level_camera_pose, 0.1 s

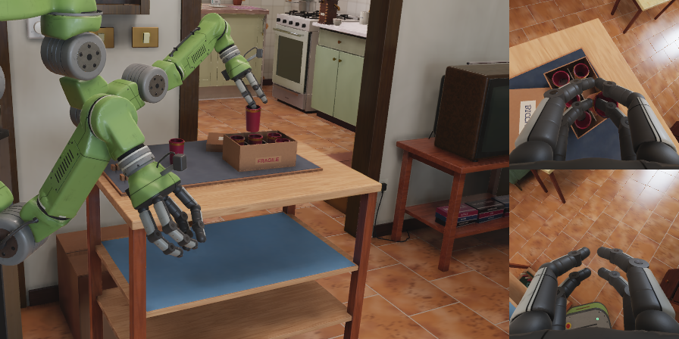R -87 475 968, 58 78 -25, -42 2 -91, 10, tips 18 -13 147, 18 13 146, -18 13 146, -18 -13 146. L 36 417 1813, 56 79 -23, -10 -21 -97, 0, tips 18 7 146, 18 -6 146, -18 -8 146, -18 8 146. Base. Camera 618, 2 33 94, 100 -6 0
R478619492558578475458502409010t500500500i500500500m500500500r500500500 L509604703556579477490479403000t500500500i500500500m500500500r500500500 B500500500

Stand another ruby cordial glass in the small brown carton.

Rt500500499m500500501r500500501 L517605702553579468475479406000t500498499i500503499m500504499r500495498
